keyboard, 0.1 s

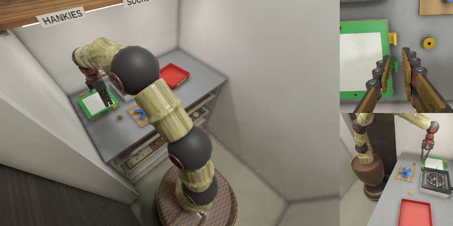R -362 612 540, 0 100 0, 66 0 -76, 20. Base. Camera 1512, 0 80 60, 100 0 0

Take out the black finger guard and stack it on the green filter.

> d15 r10 w12
